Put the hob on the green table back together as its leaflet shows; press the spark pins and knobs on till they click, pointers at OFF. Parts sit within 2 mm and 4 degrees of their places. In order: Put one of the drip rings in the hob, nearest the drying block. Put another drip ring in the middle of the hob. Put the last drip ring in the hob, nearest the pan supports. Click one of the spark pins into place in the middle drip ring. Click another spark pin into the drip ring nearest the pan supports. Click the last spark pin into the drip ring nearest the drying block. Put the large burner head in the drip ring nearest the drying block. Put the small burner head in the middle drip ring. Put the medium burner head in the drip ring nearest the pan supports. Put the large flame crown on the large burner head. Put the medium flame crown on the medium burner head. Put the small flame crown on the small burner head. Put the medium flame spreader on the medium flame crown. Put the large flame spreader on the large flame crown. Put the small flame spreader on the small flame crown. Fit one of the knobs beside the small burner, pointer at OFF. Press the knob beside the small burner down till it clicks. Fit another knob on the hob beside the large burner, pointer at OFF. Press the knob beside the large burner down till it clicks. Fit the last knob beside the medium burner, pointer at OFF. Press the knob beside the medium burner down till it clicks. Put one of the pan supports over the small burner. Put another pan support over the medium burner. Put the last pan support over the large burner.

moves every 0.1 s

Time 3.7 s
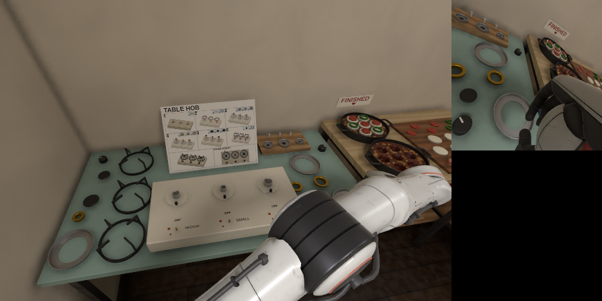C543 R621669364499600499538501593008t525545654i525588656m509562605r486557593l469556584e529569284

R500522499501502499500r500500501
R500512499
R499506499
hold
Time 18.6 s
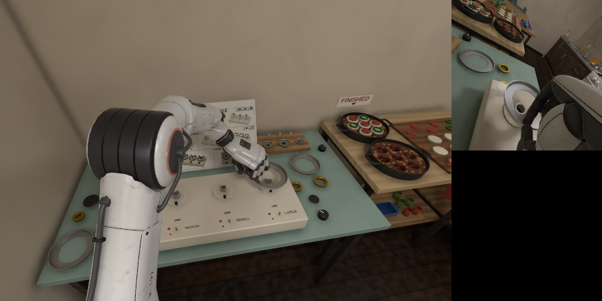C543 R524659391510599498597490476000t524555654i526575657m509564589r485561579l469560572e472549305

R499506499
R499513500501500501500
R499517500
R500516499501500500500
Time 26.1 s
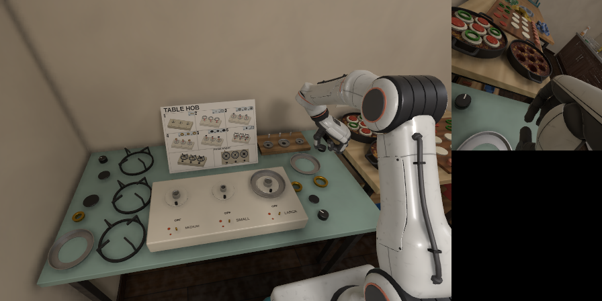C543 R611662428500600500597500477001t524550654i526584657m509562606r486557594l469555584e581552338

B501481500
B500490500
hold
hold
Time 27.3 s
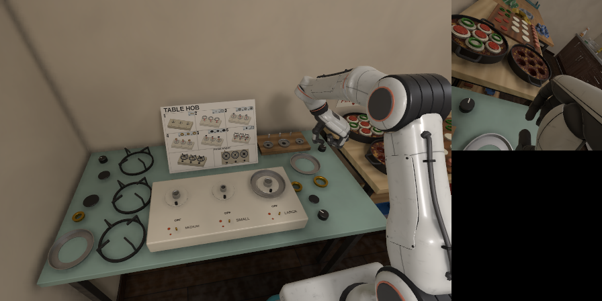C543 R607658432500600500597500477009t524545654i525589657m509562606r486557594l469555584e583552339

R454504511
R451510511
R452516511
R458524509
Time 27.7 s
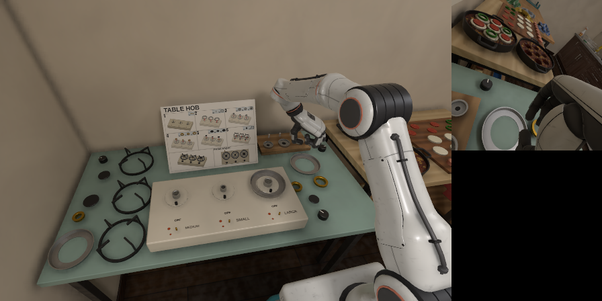C543 R586663437501600499597499476009t524545654i525589657m509562606r486557594l469555584e574560345

R465530508
R477533505
R489531502
R497525500
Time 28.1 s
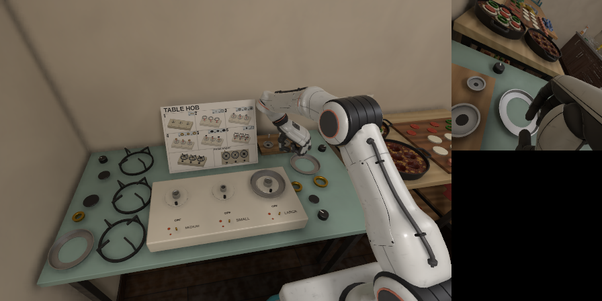C543 R577677439501600499597499476009t524545654i525589657m509562606r486557594l469555584e569570351

R499517500
R500508499
R501502500
hold
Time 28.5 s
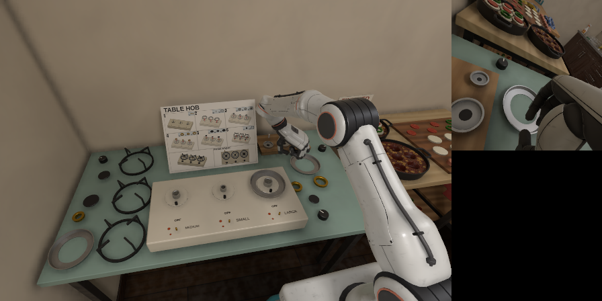C543 R577680439500600499597500477009t524545654i525589657m509562606r486557594l469555584e568572352

R501499499
R501500499
R503505499
R504512498501500500500
R505518498
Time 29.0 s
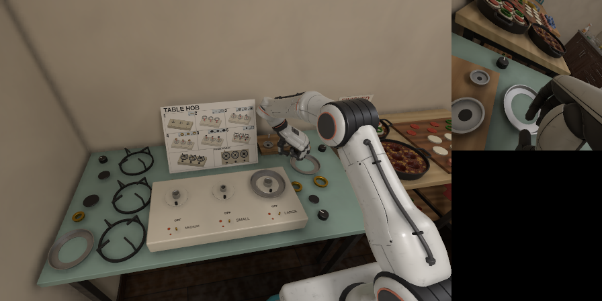C543 R578683439500600500597500477009t524545654i525589657m509562606r486557594l469555584e568572352

R504521498
R503519498
R501513499
R501505499
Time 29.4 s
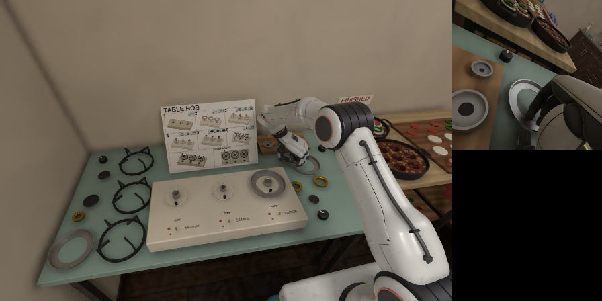C543 R579691438500600500597500477009t524545654i525589657m509562606r486557594l469555584e568576354

R501501499
hold
hold
Rt500505500i500498500
R500501499t500508500i500496500
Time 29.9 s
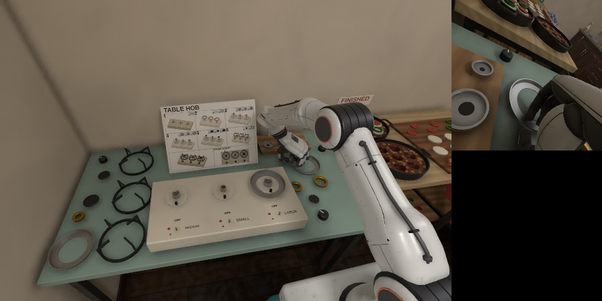C543 R579692438500600500597500477005t524548655i525587656m509562606r486557594l469555584e568576354

Rt500506500i500496500
Ri500496501
Rt500502500i500496501
Ri500496501
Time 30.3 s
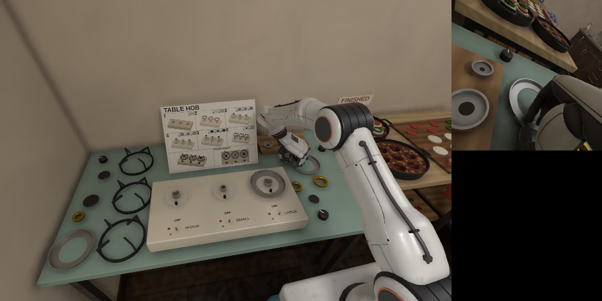C543 R579692438500600501597500477000t524552655i526582656m509561605r486557594l469555584e568576354

Rt500498500i500496501
Ri500496501
Ri500496501
Ri500495500
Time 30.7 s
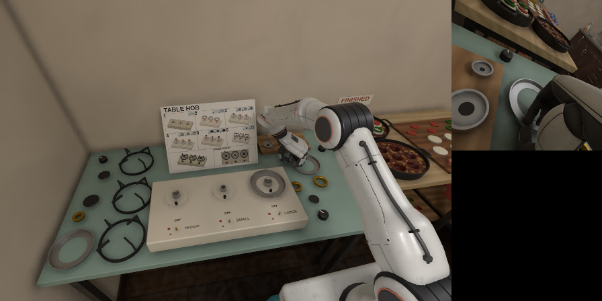C543 R579692438500600501597500477000t524550655i526577656m509561605r486557594l469555584e568576354

Rt500503499i500499499
Rt501508497i501496497m500500497r500500497l501501498
Rt501512496i501492496m500499495r500500496l501501496
Rt501511496i501491496r500500496
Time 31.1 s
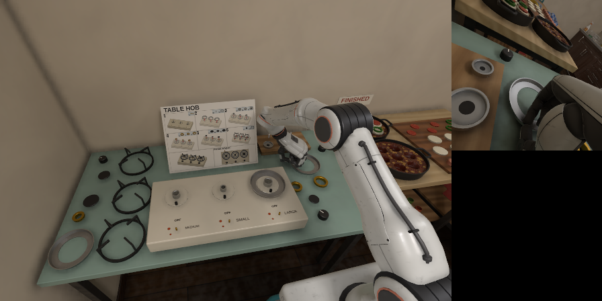C543 R579692438500600500597500477000t525554654i527575655m509561602r486557590l470556581e568576354

R501498500i502492496m500500495r500500496l501501496
R501493500i502491496m500500495r500500496l501501497
R501486499m500500496r500501496l501501497
R500477499t501510495m500500496r500501496l500501497
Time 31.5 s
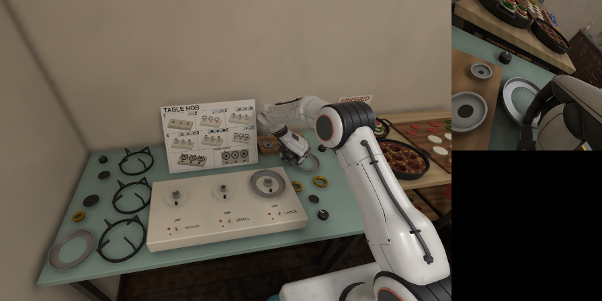C543 R579688438500600500597500477000t524555654i527574656m509561596r486558585l470557577e569574353

R498470498500499500500t502510495i501491495m500500496r500501496l500501497
R493462495m500500496r500501496l500501497
R487458491499498499500m500501497l500501497
R477459486m500502498r499502498
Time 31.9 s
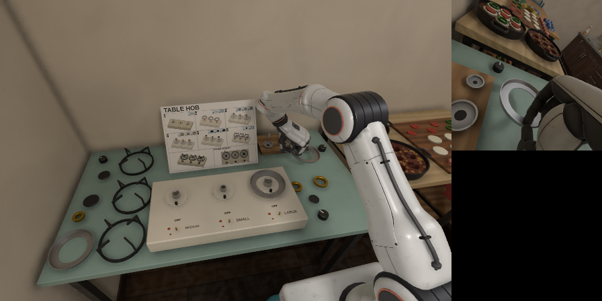C543 R575672436501600500598500479000t523555654i527575656m509562591r486559581l469559573e568566348

R468465481499498499500
R461472476499498498500m500502498r499502498
R458479474500498498500
R456485473500497499500
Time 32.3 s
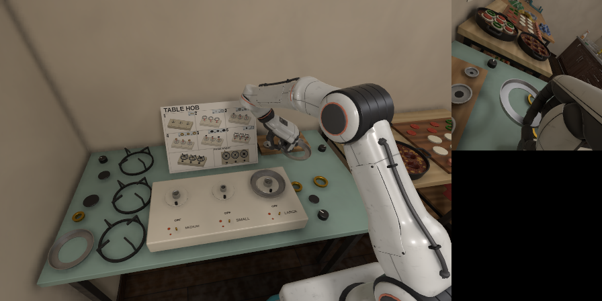C543 R558661426503600501598497482000t523555654i527575656m509564589r485561580l469559572e562558340

R455489473499497499500
R455492473499498499500
R454494472499498499500
R454495472499497499500
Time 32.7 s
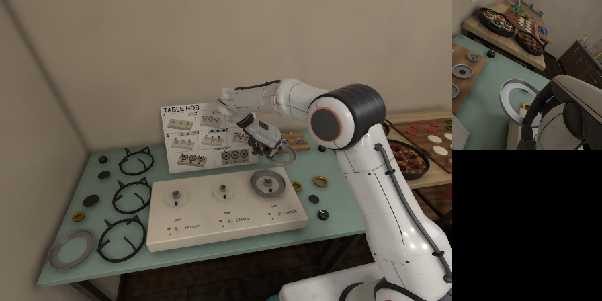C543 R538657414505600500599495486000t523555654i527575656m509564589r485561579l469559572e554556333

R454496472499497499500
R455497472499497499500
R455498472499497499500
R455499473
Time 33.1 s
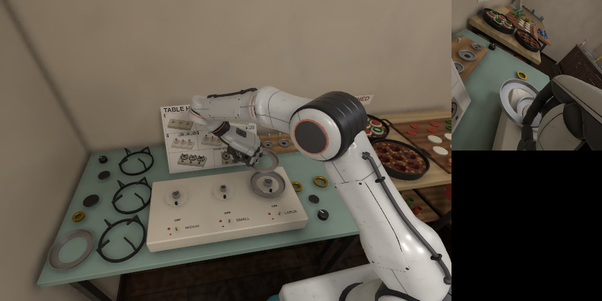C543 R518656402507600500599493490000t523555654i527575656m509564589r485561579l469559572e545557328

R454500472499498500500
R454501472500497499500
R455502472500497499500
R456502473500498500500
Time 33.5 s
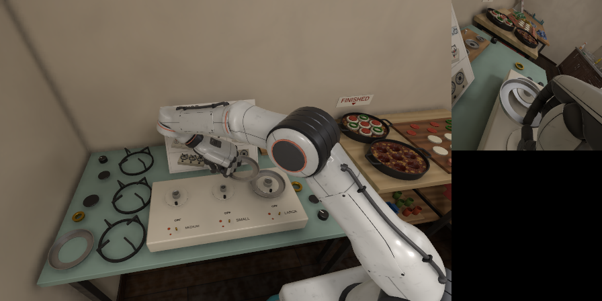C543 R497657390510600500599490494000t523555654i527575656m509564589r485561579l469559572e535562324

R460503476499498500500
R466505479
R472507482500499501500t504510495
R481508488500499501500
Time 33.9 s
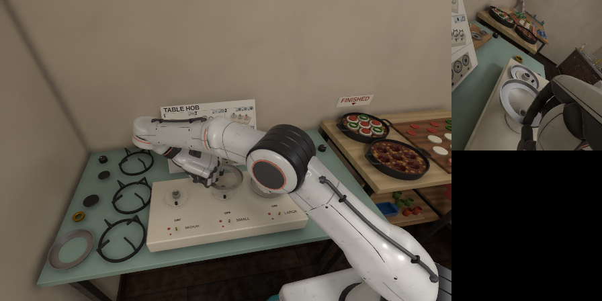C543 R483660382510599500599490496000t523555654i527575656m509564589r485561579l469559572e526570321

R489508493
R497506497
R500501499
hold
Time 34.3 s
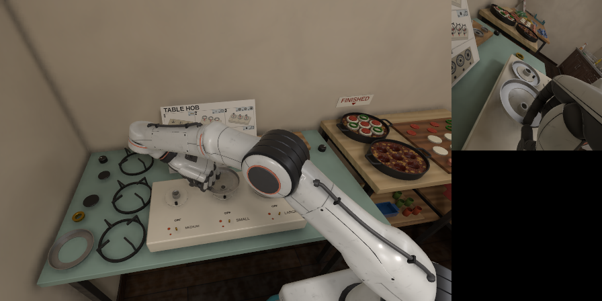C543 R481662380510600500599490496000t523555654i527575656m509564589r485561579l469559572e524572321

hold
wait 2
R502498500
hold
hold
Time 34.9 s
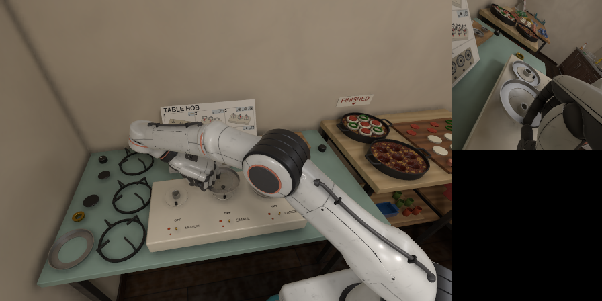C543 R481662381510600500599490496000t523555654i527575656m509564589r485561579l469559572e524572321

R502499499
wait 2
R502504496501499500500
R503509492502499500500
R503512491503500500500
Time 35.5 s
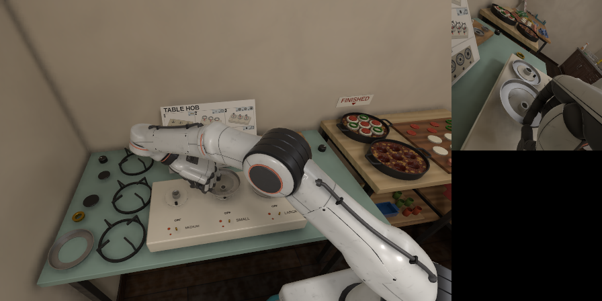C543 R481664379510600501599490497000t523555654i527575656m509564589r485561579l469559572e524571320

R503512492
R503511495501500500500
R502507498t505510496i502490494
R501506499
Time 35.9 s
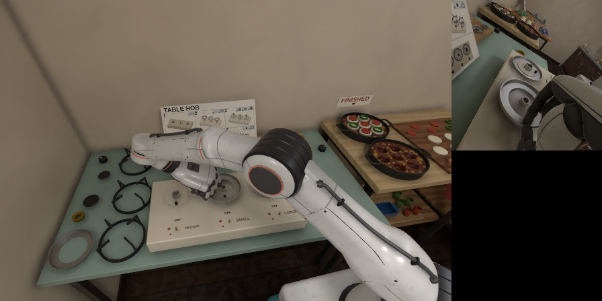C543 R482669378510599504599490497000t524555654i527575656m509564589r485561579l469559572e524571319

R501506499
R501507499
R501506499
hold
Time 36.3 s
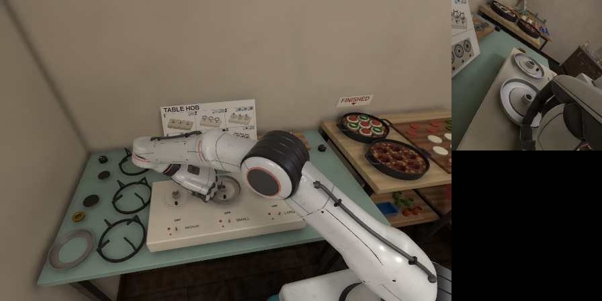C543 R482673378510599503599490497000t525555654i527574656m509564589r485561579l469559572e523572320

hold
hold
Rt503506497i501493496
Rt502504499i500496498r500501499
hold
hold
Rt502504498
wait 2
Rt501502499i500498499
Rt500500501i500499500
R501498499t500499500i500501500
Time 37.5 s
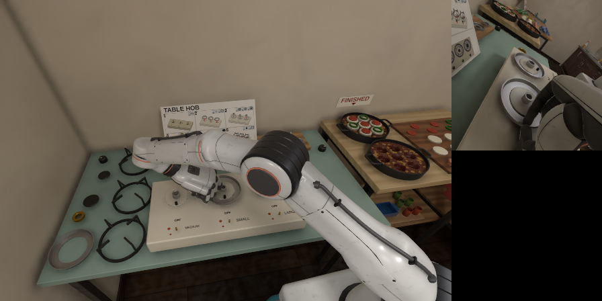C543 R482673377510599503599490497000t525554655i526575657m509564589r486561579l469559572e523572320

Rt500498500i500502500
R501499499t500498499i500502499
Rt500497500i499503500
Ri499504500
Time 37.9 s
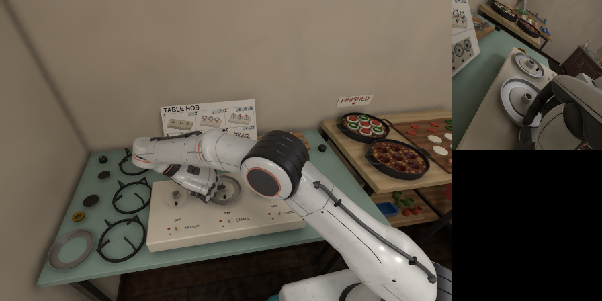C543 R482673377510599503599490497000t524551655i526578656m509564589r486561579l469559572e523572320

Rt500499500i499504500m500498504r500498503l501498503
Rt500501500i500502500m500498510r500498505l500498505
R501493499t500496500i499506500m500497511r500496507l501496506
R501485499t500494500i499507500m499500506r500498508l501498507
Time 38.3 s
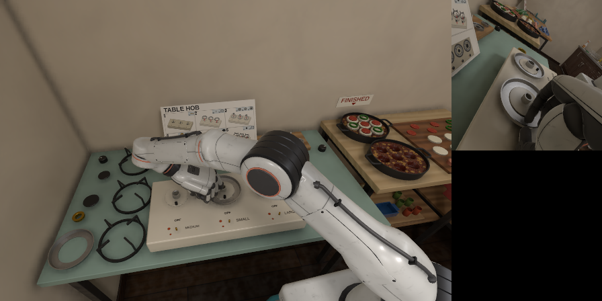C543 R482672377510599503599490497001t524550655i525583656m509561598r486558585l469556577e523572319

R500476499500499500500m499502505r500499506
R498470498500497500500m500500503r500501505l500501504
R488474492500492500500m500500503r500500503l501500502
R476484485500486500500m500500503r500500503l501500502
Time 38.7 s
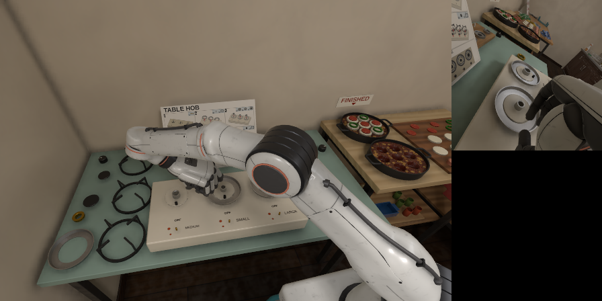C543 R479661376509600504600491503009t524545655i525589657m509561603r486557592l470555583e525567317

R469493481500482500500
R469496482500481501500
R470497482500481501500
R471498483500481501500
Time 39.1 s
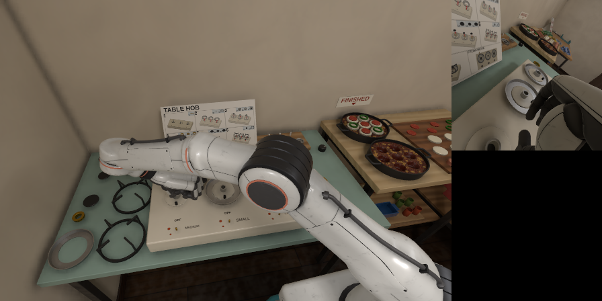C543 R466659369507600505595491530010t524544655i525589657m509562605r486557594l470555584e521567309

R472499483500481501500
R473499485499481501500
R473499484499480502500
R475500485500481502500
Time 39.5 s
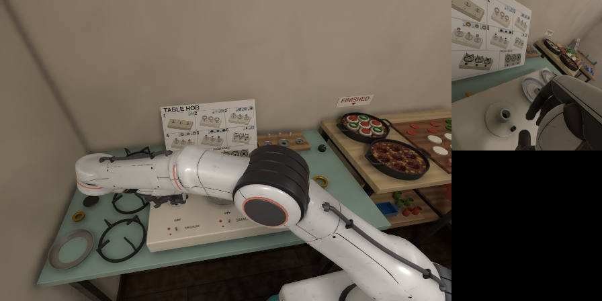C543 R453659362505600506582492556010t524544655i525589657m509562605r486557594l470555584e518566302

R476500485500481502500
R475501485499480501500
R475500486499480501500
R476500486499481501500
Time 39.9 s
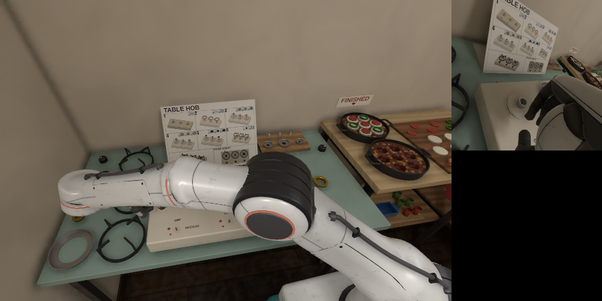C543 R441660356503600506562494578010t524544655i525589657m509562605r486557594l470555584e518564297

R477500486500481501500
R477500487500481501500
R476501487499481502500
R476502487499481501500
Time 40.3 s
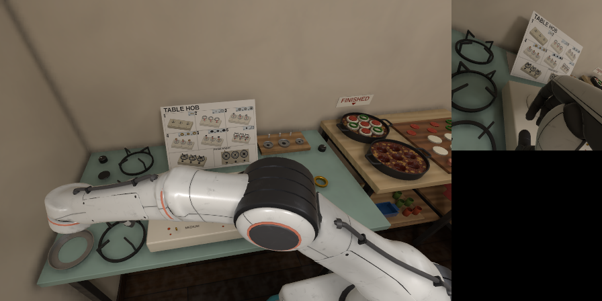C543 R430661350501600505537495593010t524544655i525589657m509562605r486557594l470555584e518563293

R477502487499481501500
R477501487499481501500
R477501487499481501500
R476502486499481501500
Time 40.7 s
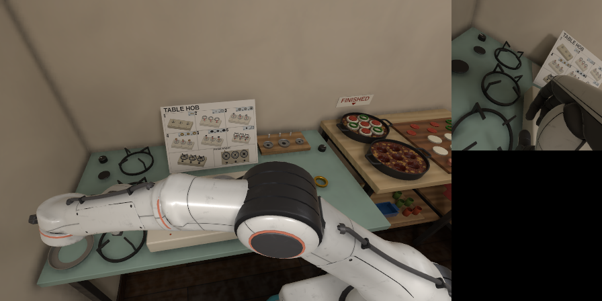C543 R420662344500600504509496600010t524544655i525589657m509562605r486557594l470555584e518563291

R476503487499481501500
R475503487499480501500
R475503487499480501500
R475504486499481501500
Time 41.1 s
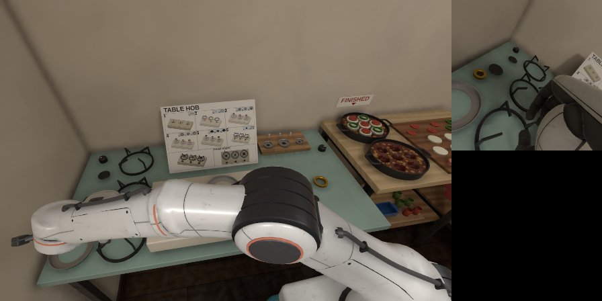C543 R408663338500600503479497598010t524544655i525589657m509562605r486557594l470555584e517564289

R475505486499481501500
R474506486499481501500
R473507486499481501500
R473509486499481501500
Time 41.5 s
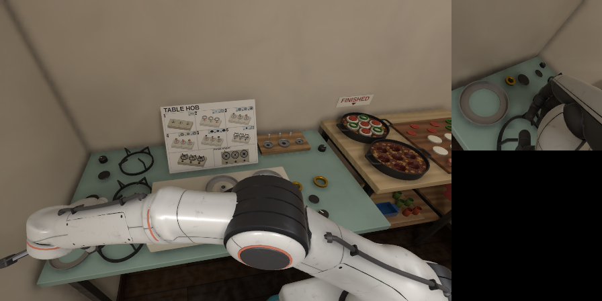C543 R396667331500600501452499588010t524544655i525589657m509562605r486557594l470555584e514568289

R473512487499481501500
R474515487499482501500
R479519489499484501500
R485520493499487501500
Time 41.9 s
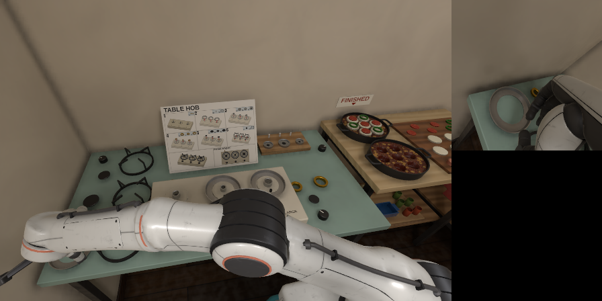C543 R385673325501600501430500571010t524544655i525589657m509562605r486557594l470555584e509576290

R492519497499490501500
R497516499499493501500
R500509501499496501500
R501503501
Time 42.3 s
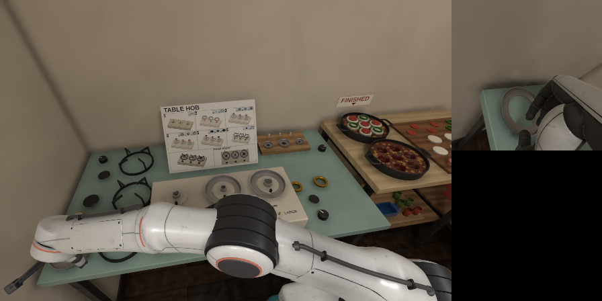C543 R382680324501600500422501563010t524544655i525589657m509562605r486557594l470555584e507580291

hold
R502499500500500501500
R502499500
hold
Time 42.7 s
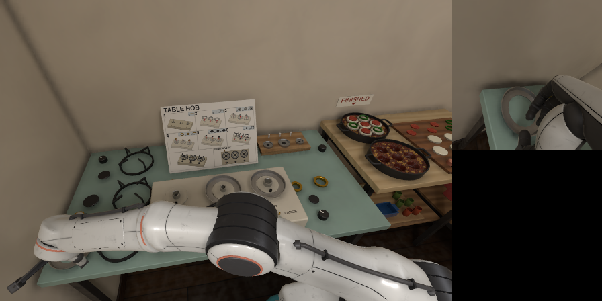C543 R382680324500600500422500563010t524544655i525589657m509562605r486557594l470555584e508580292

hold
R501504499
R501510499
R501517498
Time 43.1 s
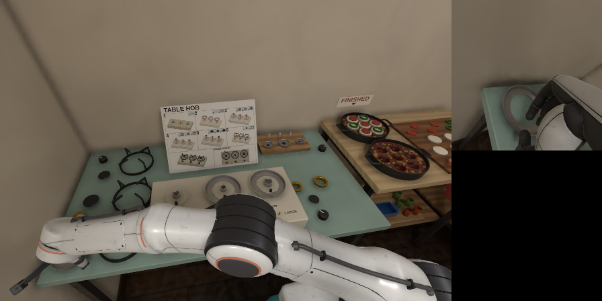C543 R382684324500600500422500563010t524544655i525589657m509562605r486557594l470555584e507581292

R501520498
R501519499
R501514500
R501507500
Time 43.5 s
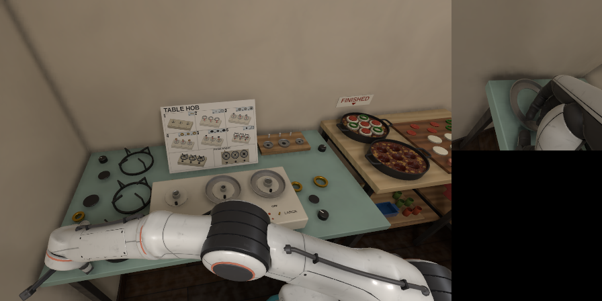C543 R382691324500600500422500563010t524544655i525589657m509562605r486557594l470555584e506585292

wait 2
R502500500t500501500i500499500
Rt500505500i501495500
R501500500
Rt500504500i500495500
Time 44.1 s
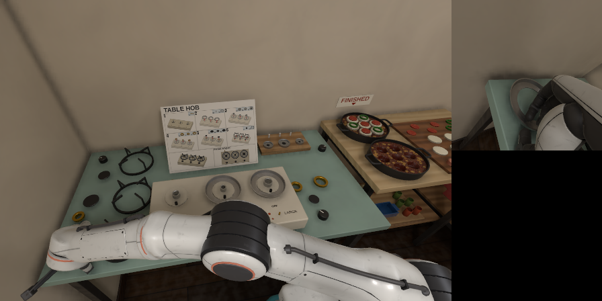C543 R382692324500600500422500563004t524548655i526585656m509562605r486557594l470555584e506585292

R501500499t500503500i500495501
hold
Rt500503499i501495500
Rt500503500i501495500
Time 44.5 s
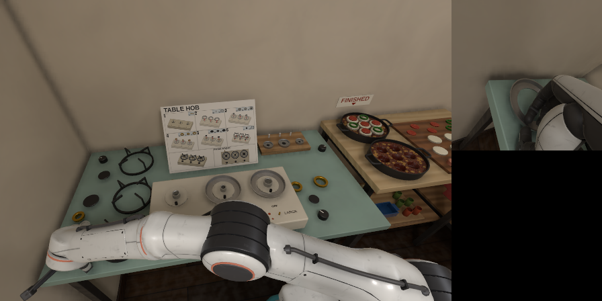C543 R382691324500600500422500563000t524552655i526580657m509562605r486557594l470555584e505585292

Rt500504500i500495500
Rt500504500i500496500
Rt500501499i500499500
Rt501505497i501496497m500500497r500500497l500501498
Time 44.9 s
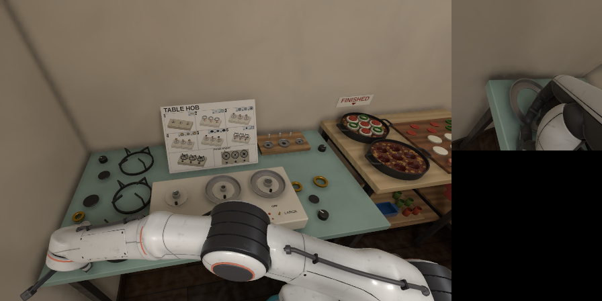C543 R382692324500600500422500563000t524554655i526576657m509562605r486557594l470555584e505585292

Rt501509495i501492495m500500495r500500496l501500496
Rt501510495i501491495r500500496l501501496
R501498500i502491496m500500495r500500496l501501496
R501493500m500500496r500500496l501501496
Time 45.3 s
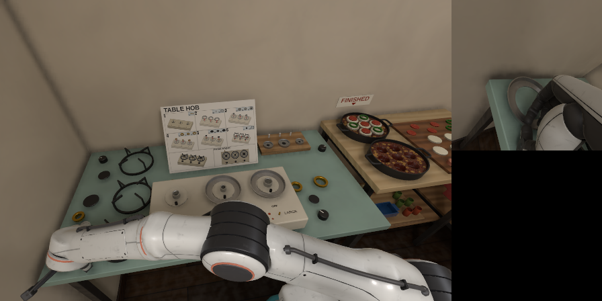C543 R382692324500600500422500563000t524555654i527575655m509562599r486557589l470556580e505586292

R501486500m500500496r500501496
R501476500t502510495i501491495m500500496r500501496l500501497
R502469500500499500500m500500496r500501496l500501497
R505462503500496500500m500500496r499501496l500501497
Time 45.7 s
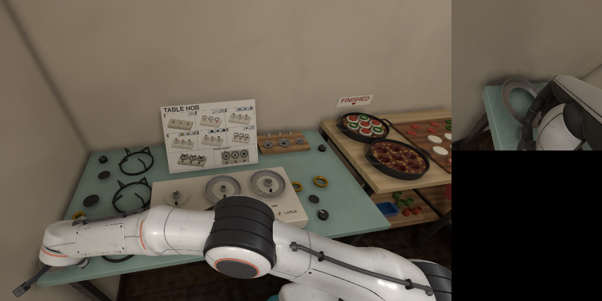C543 R382683324500600500422500562000t523555654i527575656m509562594r486558583l470558575e507581292

R511459507500491500500m500501496r499501497
R521462516500487501500r499502498l500501498
R531470525500485501500
R534481527499485501500
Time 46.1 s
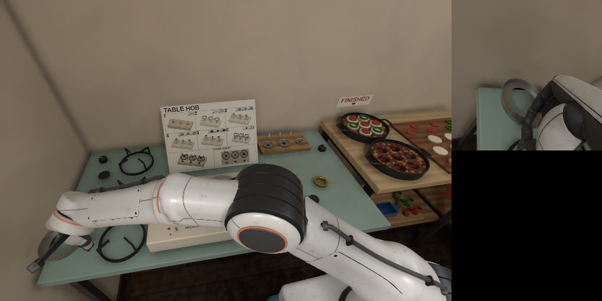C543 R390668330499600501412498548000t523555654i527575656m509563590r486560580l469559573e517566296

R531488525499485501500m500501499r500502499
R529492523499486501500
R528494522499487500500
R527495521499487500500
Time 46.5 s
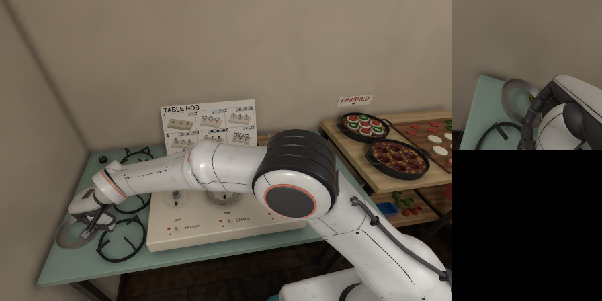C543 R403664340497600500404497528000t523555654i527575656m509564589r486561580l469559572e526557302

R526496521499487501500
R527497522499486501500
R528497523499486501500
R530497525499485501500
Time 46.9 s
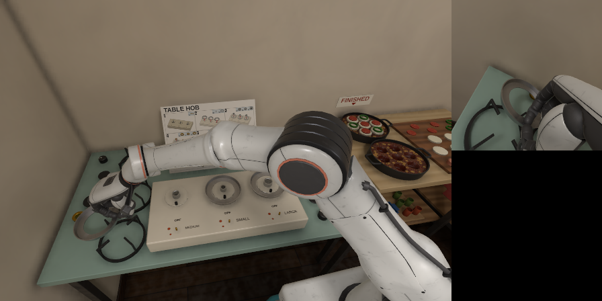C543 R414663350496600500400496508000t523555654i527575656m509564589r486561580l469559572e532554308

R534497527498483501500
R535497528498482501500
R536498529498481501500
R537499529498481501500
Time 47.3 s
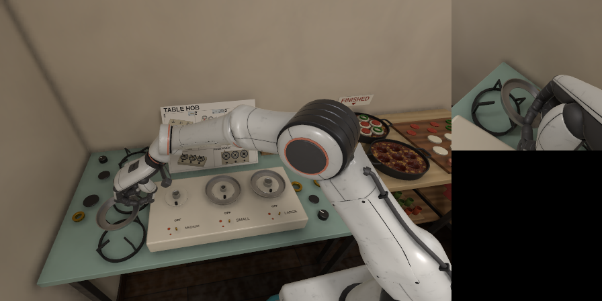C543 R427662361494600497402494482000t523555654i527575656m509564589r486561580l469559572e537555317

R538500530498482500500
R538499531498482500500
R539499532498482500500
R539500532498482500500
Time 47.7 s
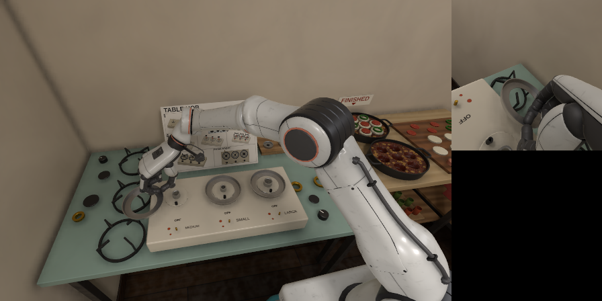C543 R443662374493600494411491456000t523555654i527575656m509564589r486561580l469559572e541560328

R539500531498483499500
R535500527498486499500
R530500523498489499500
R523500517499492499500
